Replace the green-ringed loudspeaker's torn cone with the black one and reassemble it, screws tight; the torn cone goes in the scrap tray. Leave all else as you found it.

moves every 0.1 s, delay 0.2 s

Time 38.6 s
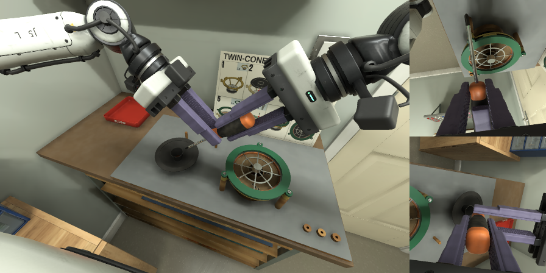C545 R511558310433571522433430523029e618521254 L509563310567571477532500595026e394522299 E515545

hold
hold
hold
hold
L500500500500501500524
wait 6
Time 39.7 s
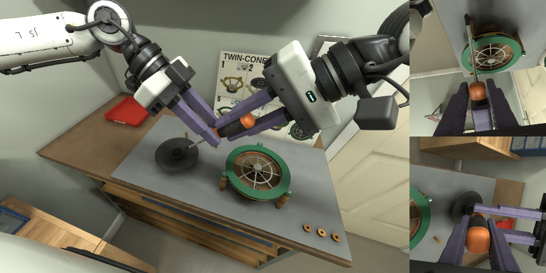C545 R511558310433571522433430523029e618521254 L509563310567571477533500594051e394522299 E515545

hold
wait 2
L494494502
L485490504501501501500
L472493506504506506500
L460501508507512511500e497492495
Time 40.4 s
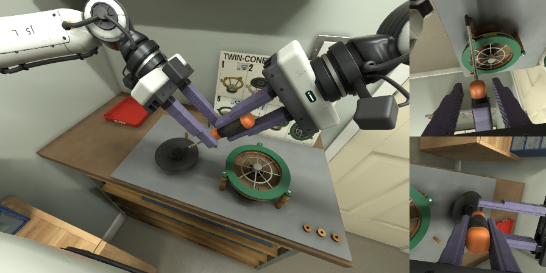C545 R511558310433571522433430523029e617521254 L506561311566571476533500594050e392522298 E515545

R500498500498500495500 L452516508510519516500e502492499
R498497500496500489500 L447530507512524521500e505495503
R496494500493500480500 L445536508515526522500e504496502
R495492499491500473500 L445536510518526521500e499497498
R495489498490501468500 L446535511520526519500
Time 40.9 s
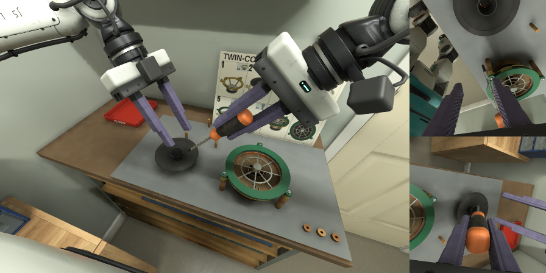C545 R510556310446583517422444527029e609513259 L480571315532591475565497576050e392519297 E515545

R496488498490503468500 L450531512519524517500
R497489498490510473500 L463523509515518513500
R499492498492520480500 L477515506510512508500
R502496498495534489500e470483497 L489507503505506504500
R503499499498545496500e489485491
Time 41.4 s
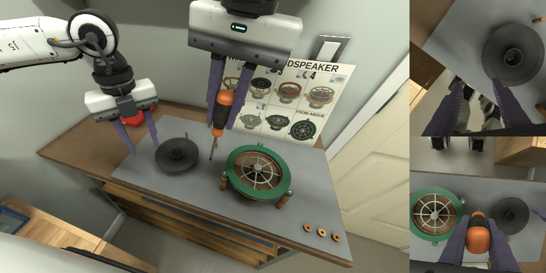C545 R508551309496600501412496547029e574494269 L458585321501600499589499545050e387522293 E515545

R504500499500550500500
R504501499500552501500
R503501499500553501500e498487489 L500500500
R503501499500553500500
R503501499500553500500
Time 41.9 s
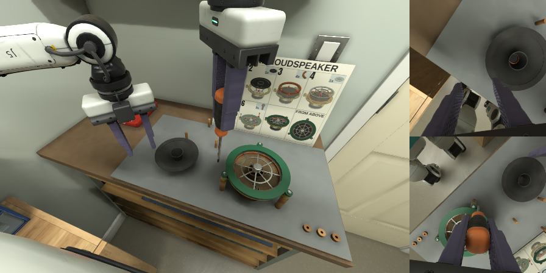C545 R510551308500600500486500599029e571486264 L457586321500600500590500544050e387522293 E515545

R503501499500553500500e494486488
R504501499500553500500
R504501499500552500500
R503501499500552500500e490487486
R503501500501553500500
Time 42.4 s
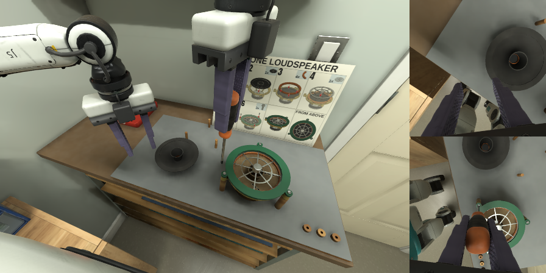C545 R512552308500600500576500565029e568480258 L457586321500600500590500544050e387522293 E515545

R503501499501553499500
R504501499500552500500
R504501499500551500500e494495492
R503500499500547500500e500499498
R502500499500536500500
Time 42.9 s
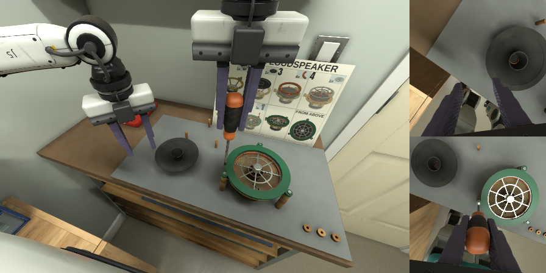C545 R514552307500600500596500471029e562474251 L457586321500600500590500544050e387522293 E515545

R501500500500523500500e502500501
R501500500500511500500
hold
R500500500
R499500500500500500500
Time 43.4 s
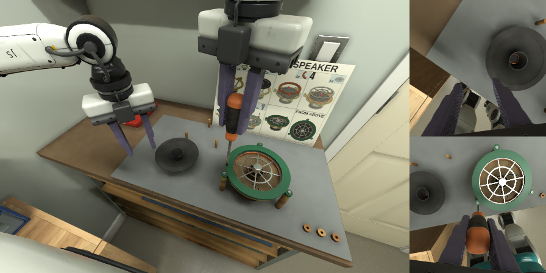C545 R515553307500600500578500437029e563474251 L457586321500600500590500544050e387522293 E515545

R499501500500501500500
R500507500500507500500
R500513500500514500500e500503504
R499516501500516500500e502506507
R499516501500514500500e500504506
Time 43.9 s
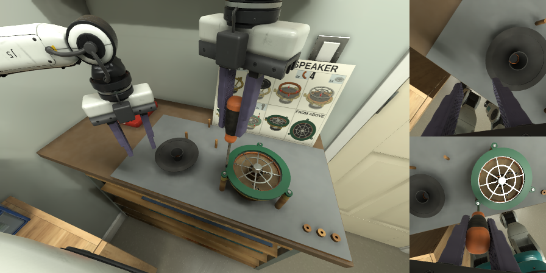C545 R514556307500600500570500429029e563474252 L457586321500600500590500544050e387522293 E515545

R499511500500508500500
R500507500
R500505500
R500504500
hold
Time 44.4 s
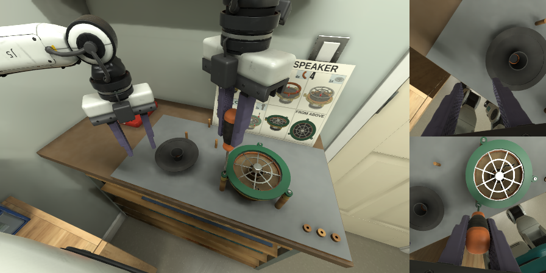C545 R514561307500600500560500420029e563476253 L457586321500600500590500544050e387522293 E515545

R500503500
hold
hold
R500503500500476500500
R500503499500451500500
R500503499500442500500
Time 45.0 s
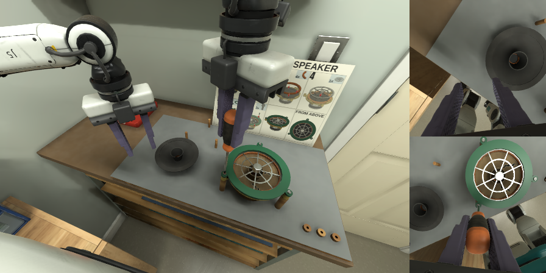C545 R514562307501600500571500429029e564476255 L457586321500600500590500544050e387522293 E515545

R501502500499442501500e517515513
R501502500499442500500
R500502499500442500500
R501502499500442500500
R501502500499442500500e512516512
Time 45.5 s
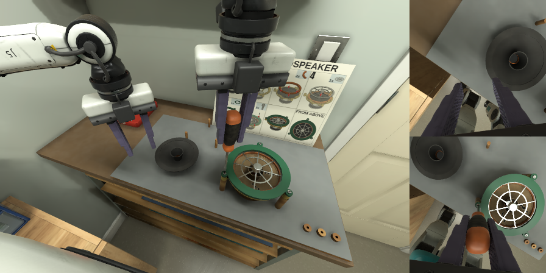C545 R514562307501600501596499530029e573484261 L457586321500600500590500544050e387522293 E515545

R502502500499442500500
R502502500500441500500
R502502500500441500500e509516509
R502502501500442500500
R501502501500442500500
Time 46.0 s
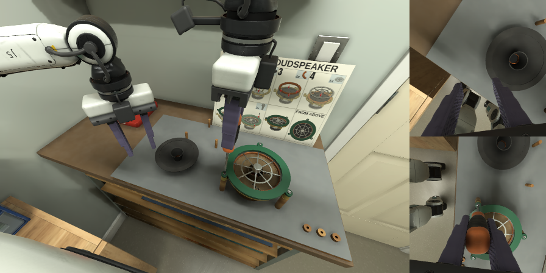C545 R514562307500600501517499599029e579493267 L457586321500600500590500544050e387522293 E515545

R501502501500442500500
R501502501500442500500e503514508
R501502501500442500500
R501502501500442500500
R501502502500442500500
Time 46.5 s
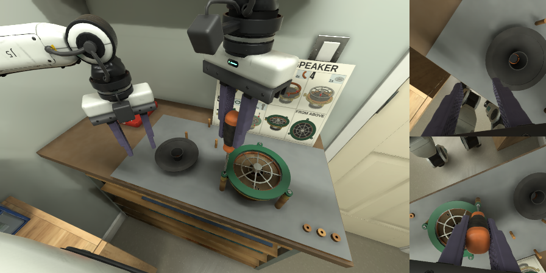C545 R515561307500600500421500561029e581501272 L457586321500600500590500544050e387522293 E515545

R500502502500441500500e500512506
R500502501500445500500
R500502501501466500500
R500502501500488500500
hold
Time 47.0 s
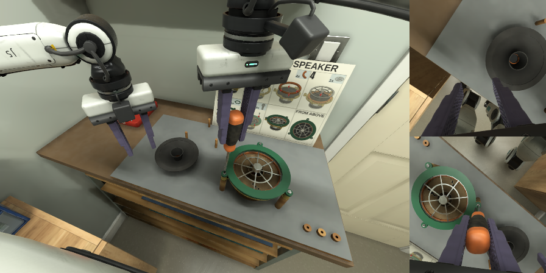C545 R515561307500600500404500471029e581507275 L457586321500600500590500544050e387522293 E515545

hold
R500498500501524500500
R500494499501548500500
R500494499500557500500e499483492
R500497499500557500500e499483492
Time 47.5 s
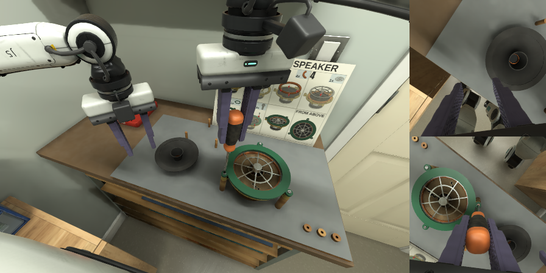C545 R515560307500600500400500505029e581505274 L457586321500600500590500544050e387522293 E515545

R500499500500557500500
R500500500500557500500
R499500499500558501500e497485491
R499500499500558500500
R500500500500557500500
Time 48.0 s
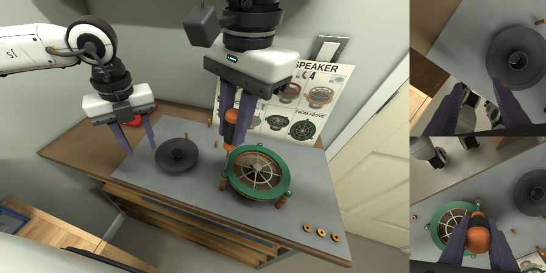C545 R514560307500600500458500591029e580497269 L457586321500600500590500544050e387522293 E515545

R500500500500557500500
R499500500500557500500e492483489
R499500500500557500500
R499499500501558500500
R500500500500558500500
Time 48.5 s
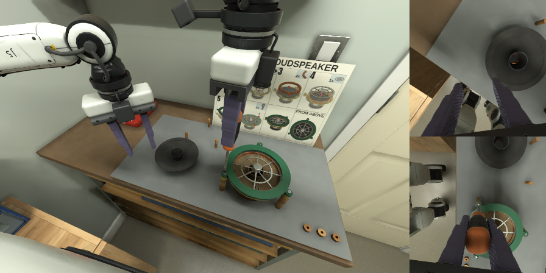C545 R514560307500600500561500579029e576488264 L457586321500600500590500544050e387522293 E515545

R500500501500557500500e487484489
R500500501500557500500
R500500501500557500500
R500500501500557499500
R500500501500558499500e480485486
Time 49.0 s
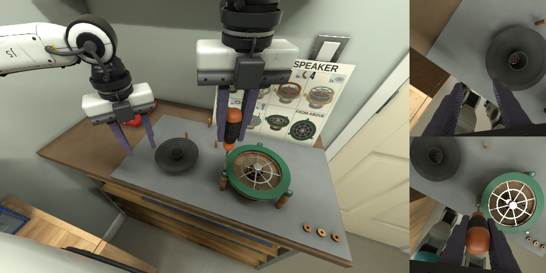C545 R514560307500600500598500482029e570481258 L457586321500600500590500544050e387522293 E515545

R500500500500558500500
R501500500500557500500e487491490
R501500500500553500500e494496496
R500503501500533500500e500501501
R500505500500511500500
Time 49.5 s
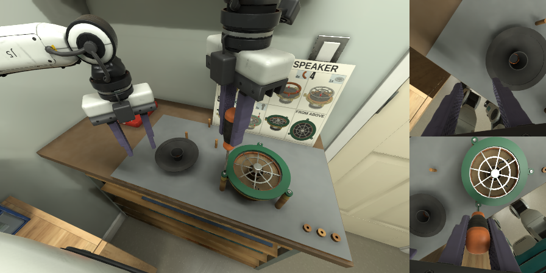C545 R514561307500600500531500405029e562475253 L457586321500600500590500544050e387522293 E515545

Re503503503
hold
hold
R500502500500476500500
R500502500500452500500
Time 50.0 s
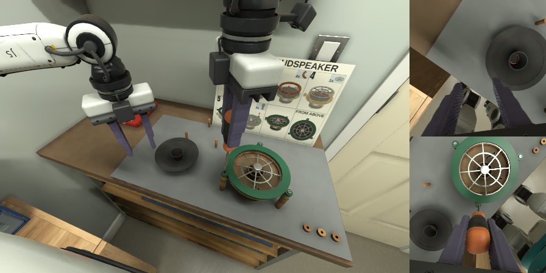C545 R514561307500600500522500402029e563476254 L457586321500600500590500544050e387522293 E515545

R500502500500443500500
R500502500500442500500
R500502500500441500500
R500502500499441500500e514515512
R501502500499442501500
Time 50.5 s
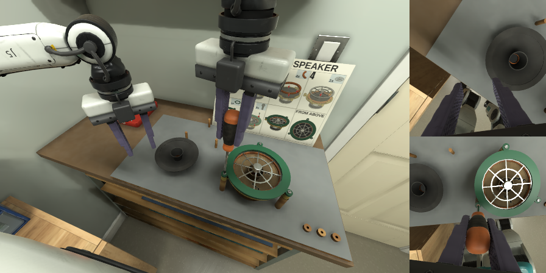C545 R514561307501600500594499466029e572483261 L457586321500600500590500544050e387522293 E515545

R501502499500442501500
R501502499500441500500
R500502500499441500500e508516510
R501502500499442500500
R501502500500442500500
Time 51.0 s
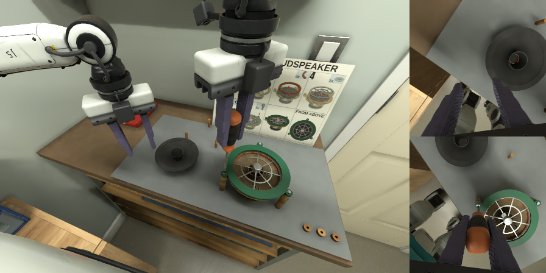C545 R514561307500600500573500568029e577491267 L457586321500600500590500544050e387522293 E515545

R501502500500442500500
R501502500499442500500e506515508
R501502501499441500500
R501502500500441500500
R501502500500442500500
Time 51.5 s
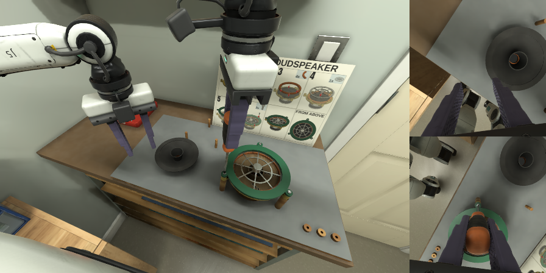C545 R514561307500600500474500596029e580500271 L457586321500600500590500544050e387522293 E515545

R501502501500442500500e503513506
R501502501499442500500
R501502501500442500500
R501502501500441500500
R501501501500445500500
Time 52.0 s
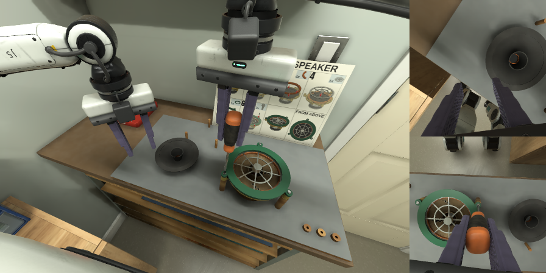C545 R515562307500600500402500521029e581507275 L457586321500600500590500544050e387522293 E515545

R500498501500466500500e499504502
R500496501500492500500
R500495500500522500500
R500496499500545500500
R500498499500555500500e500486493
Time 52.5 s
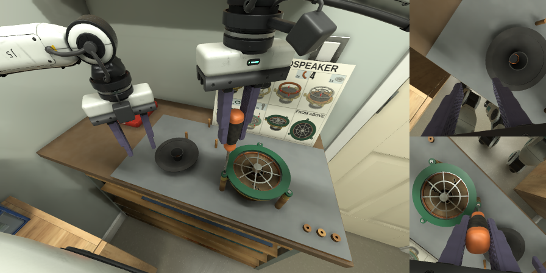C545 R515560307500600500401500485029e581509276 L457586321500600500590500544050e387522293 E515545

R500499500500557500500
R500500500500558500500
R500500499500558500500
R500500499500557500500e499485492
R499500500500557500500
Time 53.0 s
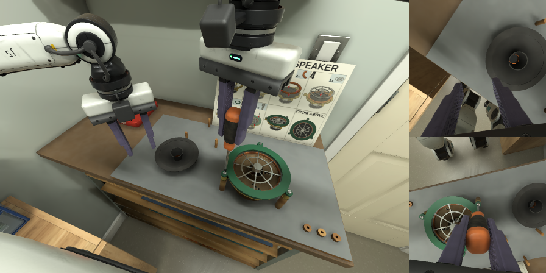C545 R515560307500600500440500580029e581502272 L457586321500600500590500544050e387522293 E515545

R499500500500557500500
R499500500500557500500
R499500500501558500500e495484490
R499500500501558500500
R499500500500557500500
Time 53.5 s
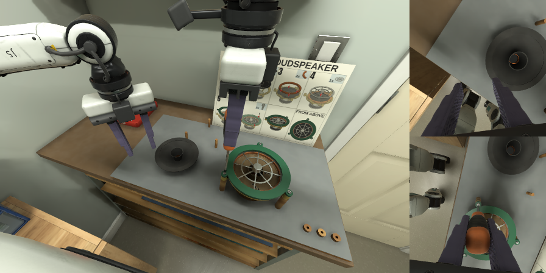C545 R514560307500600500543500590029e578494268 L457586321500600500590500544050e387522293 E515545

R500500501500557500500e492484490
R500500501500557500500
R500499501500557500500
R500500501500558500500
R500500501501558500500e487483487
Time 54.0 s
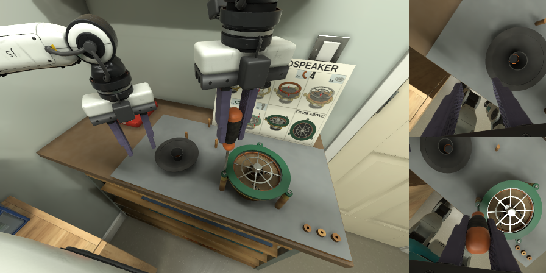C545 R514560307500600500600500504029e574486263 L457586321500600500590500544050e387522293 E515545

R500500500500557499500
R500500500500557500500
R501500501500557500500
R501500500500553500500e483487486
R501502500500533500500
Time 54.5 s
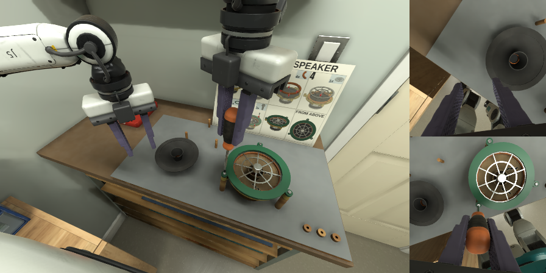C545 R514560307500600500549500413029e567478256 L457586321500600500590500544050e387522293 E515545

R500505500500511500500
R500504500500502500500
hold
hold
R500502500500475500500
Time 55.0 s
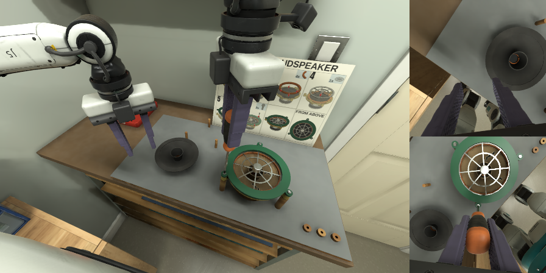C545 R514561307500600500521500402029e563476254 L457586321500600500590500544050e387522293 E515545

R500502500500451500500
R500502500500442500500
R500502500500441500500
R500502500500441500500e514515513
R500502500499441500500
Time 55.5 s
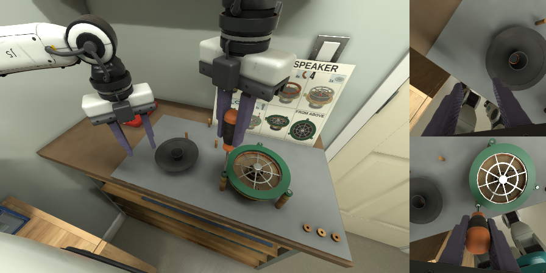C545 R514561307501600500584500446029e570481259 L457586321500600500590500544050e387522293 E515545

R500502500499442500500
R501502500500442501500
R501502499500441501500e512515510
R501502500499441500500
R501502500499441500500
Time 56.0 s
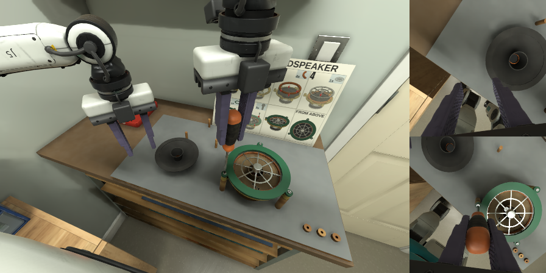C545 R514561307500600501587500550029e576489265 L457586321500600500590500544050e387522293 E515545

R501502500499441500500
R501502500500441500500e507515508
R501502500500442500500
R501502500500442500500
R502502501500441500500
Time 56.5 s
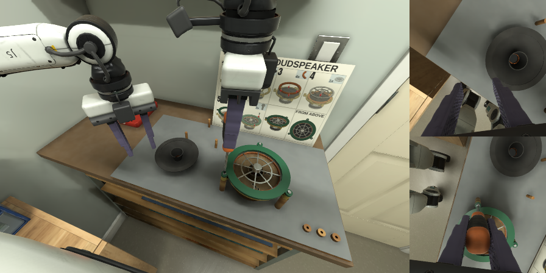C545 R514561307500600501496500600029e580498270 L457586321500600500590500544050e387522293 E515545

R502502501499441500500e504514506
R501502501499442500500
R501502501500441500500
R501502501500441500500
R501502501500442500500
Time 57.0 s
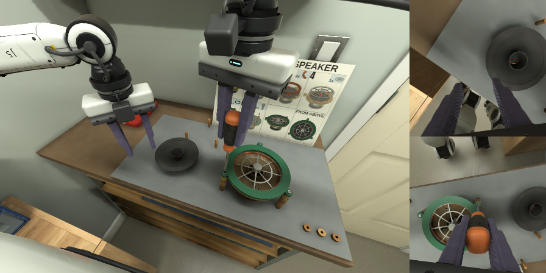C545 R515561307500600500409500542029e581505274 L457586321500600500590500544050e387522293 E515545

R501501501500446500500e500511505
R501498501500465500500
R500496501500491500500
R500495500500522500500
R500496500500546500500
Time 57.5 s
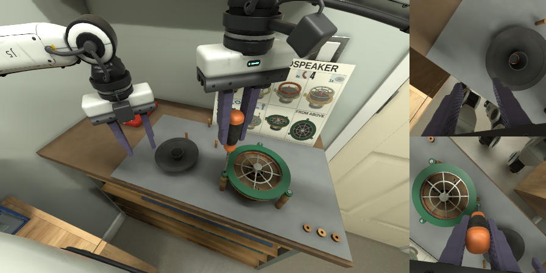C545 R515560307500600500404500472029e581510276 L457586321500600500590500544050e387522293 E515545

R500498499500555500500e500485493
R500499499500557500500
R500500499500557500500
R499500500500557500500
R499500500500558500500e498485492
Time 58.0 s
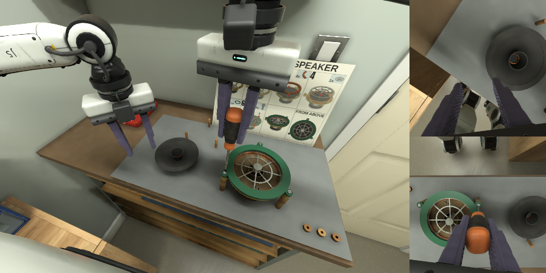C545 R515560307500600500424500564029e581503273 L457586321500600500590500544050e387522293 E515545

R499500500500558500500
R499500500500557500500
R499500500500557500500
R500500500501557500500e496484490
R500500500501557500500
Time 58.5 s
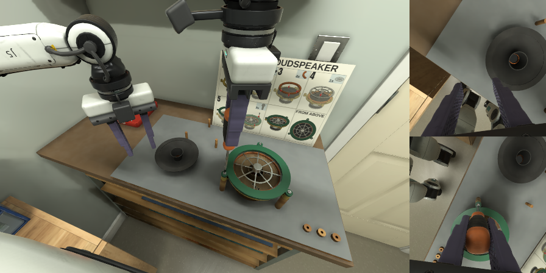C545 R514560307500600499522501597029e579496269 L457586321500600500590500544050e387522293 E515545

R499500500500557500500
R499500501500558500500e491484490
R500500502500558500500
R500499501500557500500
R500500500500557500500
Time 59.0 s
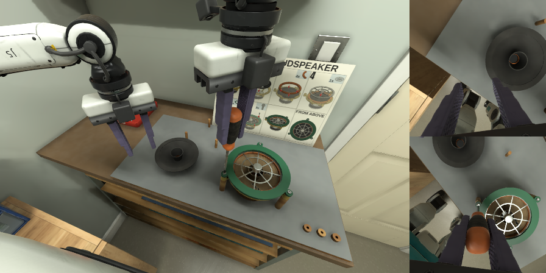C545 R514560307500600500597500525029e575487264 L457586321500600500590500544050e387522293 E515545

R501500500500557500500e487483486
R501500500500557500500
R500500501500557499500
R501500501500558499500
R501500500500554500500
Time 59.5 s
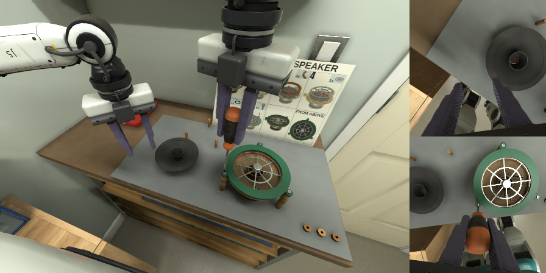C545 R514560307500600500567500426029e568479257 L457586321500600500590500544050e387522293 E515545

R500503499500533500500
R500505500
R500504500500501500500
hold
hold
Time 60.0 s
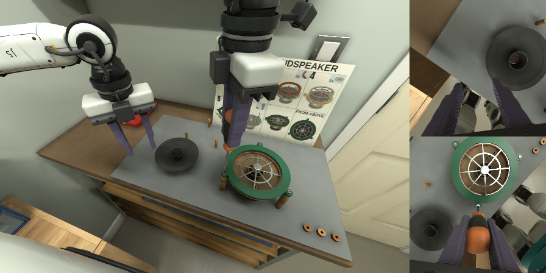C545 R514561307500600500521500402029e564476254 L457586321500600500590500544050e387522293 E515545

R500502500500475500500
R500502500500451500500
R500502500500443500500e516513513
R500502500499442500500
R500502500499441500500
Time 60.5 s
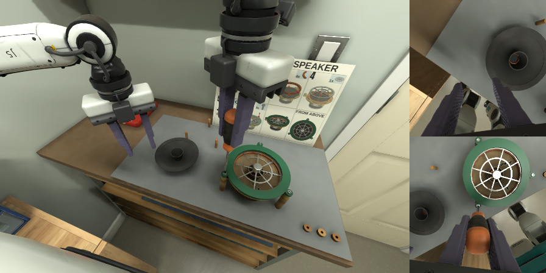C545 R514561307501600500570500429029e568479257 L457586321500600500590500544050e387522293 E515545

R500502500500441500500
R500502500500441501500e513515511
R501502500499441501500
R500502500499441500500
R500502499500442500500
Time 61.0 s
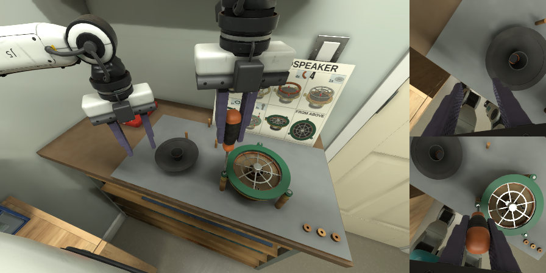C545 R514561307500600500595500530029e575488264 L457586321500600500590500544050e387522293 E515545

R501502499500442500500e509516510
R501502500499441501500
R502502501499441500500
R501502500499441500500e505515508
R501502500500441500500
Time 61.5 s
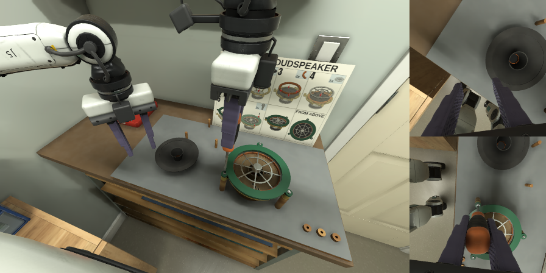C545 R514561307500600500517500599029e579496270 L457586321500600500590500544050e387522293 E515545

R501502500500441500500
R502502501499442500500
R502502501499442500500e503514507
R501502501500441500500
R501502501500441500500
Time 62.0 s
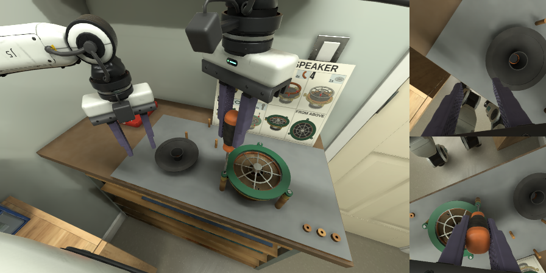C545 R515561307500600500421500561029e581504273 L457586321500600500590500544050e387522293 E515545

R501502501500442500500
R501501502500446500500
R500499501500465500500e499504502
R500496501500491500500
R500494500500522500500
